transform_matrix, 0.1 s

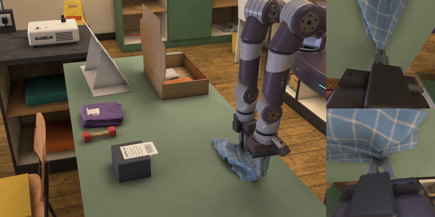R 352 -36 14, -8 -2 -100, 16 -99 0, 18. L 391 165 48, 0 1 -100, -100 1 0, 2. Base. Camera 926 1085 815, -20 -86 -47, -97 23 -1
right matrix: 0.984 0.156 -0.083 0.352 0.155 -0.988 -0.015 -0.036 -0.085 0.002 -0.996 0.014; gripper: 0.018
left matrix: -0.008 -1.000 0.005 0.391 -1.000 0.008 0.005 0.165 -0.006 -0.005 -1.000 0.048; gripper: 0.002
base: 0.000 0.000 0.000

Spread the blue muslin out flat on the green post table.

right matrix: 0.984 0.153 -0.089 0.352 0.151 -0.988 -0.024 -0.039 -0.091 0.011 -0.996 0.012; gripper: 0.016
left matrix: -0.006 -1.000 0.005 0.392 -1.000 0.006 0.007 0.165 -0.007 -0.005 -1.000 0.049; gripper: 0.000
